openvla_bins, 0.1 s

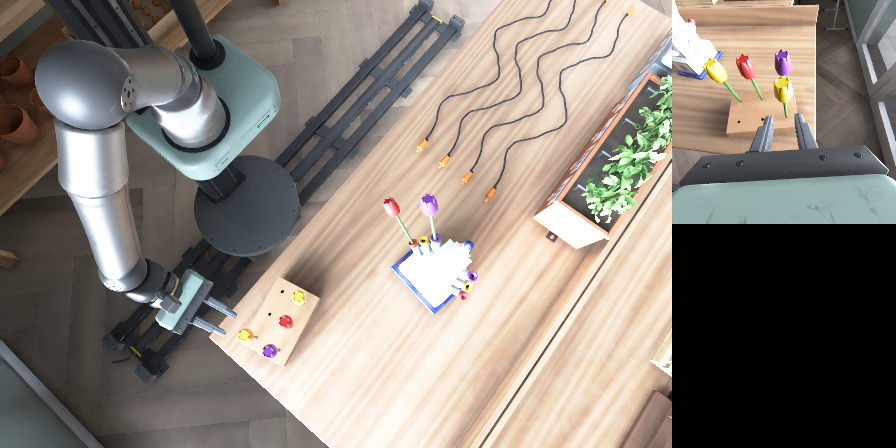R -227 200 870, 68 53 50, -49 84 -23, 30. Base. Camera 1038, -1 -27 -96

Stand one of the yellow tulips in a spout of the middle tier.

128 129 129 129 129 127 69 128 128 128
